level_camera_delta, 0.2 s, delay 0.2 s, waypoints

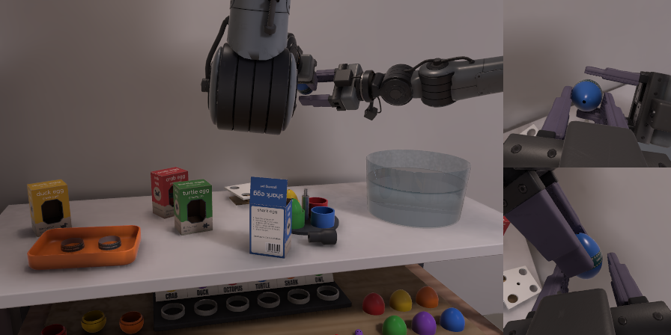R 133 92 1090, -86 8 50, 25 -78 57, 54. L 117 77 1063, 36 35 86, 92 0 -38, 40. Base. Camera 371, 0 25 97, 100 0 0

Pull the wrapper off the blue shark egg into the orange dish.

R499500501500500500460 L500500500501500500498 B500500500
